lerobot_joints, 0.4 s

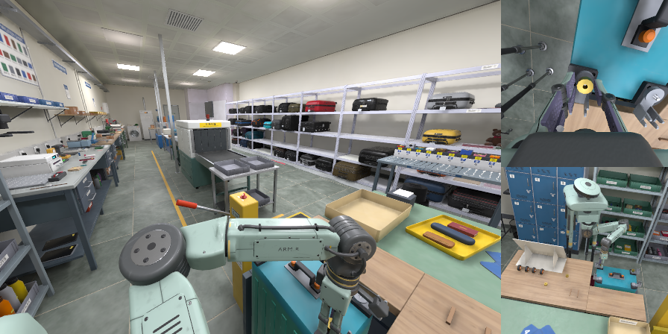R joints -79 108 78 128 -112 -89 -134, 579 72 52, 0 0 -100, 99 -12 0, 32. Torso joints 618. Base. Head 37 17. Camera 230 56 534, 76 58 -29, 61 -80 0
{"j1.pos": -79.1, "j2.pos": 107.7, "j3.pos": 77.6, "j4.pos": 127.8, "j5.pos": -111.5, "j6.pos": -88.6, "j7.pos": -133.5, "grip.pos": 27, "t1.pos": 618.1, "forward.pos": 0.0, "left.pos": 0.0, "turn_left.pos": 0.0, "pan.pos": 37.2, "tilt.pos": 16.8}

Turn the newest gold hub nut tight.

{"j1.pos": -78.5, "j2.pos": 105.8, "j3.pos": 76.7, "j4.pos": 127.6, "j5.pos": -110.4, "j6.pos": -90.5, "j7.pos": -122.6, "grip.pos": 13, "t1.pos": 618.1, "forward.pos": 0.0, "left.pos": 0.0, "turn_left.pos": 0.0, "pan.pos": 37.2, "tilt.pos": 16.8}
